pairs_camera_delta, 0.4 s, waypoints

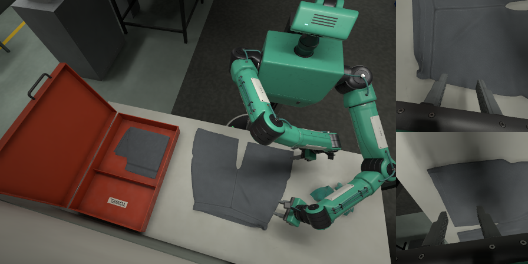R 508 112 1076, -38 31 87, -26 87 -42, 50. L 385 362 961, -35 19 92, 52 -78 36, 50. Base. Camera 1944, -4 -45 -89

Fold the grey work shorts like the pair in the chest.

R: position x=+28 y=+29 z=+56 rotation rx=+1.9 ry=-6.0 rz=+2.8 | L: position x=-9 y=+38 z=+45 rotation rx=+5.4 ry=-5.1 rz=+9.3
